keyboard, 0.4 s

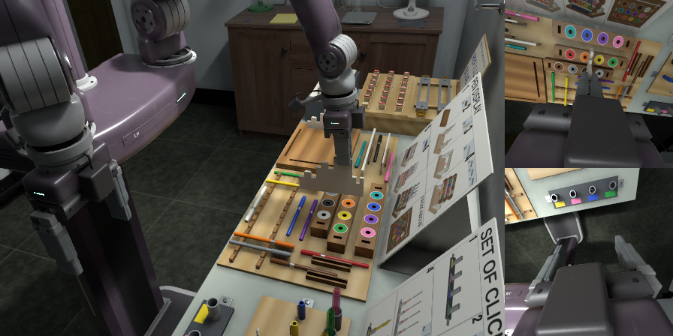R -234 365 401, 0 100 0, -35 0 -94, 94. L 159 492 741, 11 99 -5, -37 -1 -93, 5. Base. Camera 1459, -4 56 83, 100 8 0

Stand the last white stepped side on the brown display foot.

L> f6 w84 l1 x5
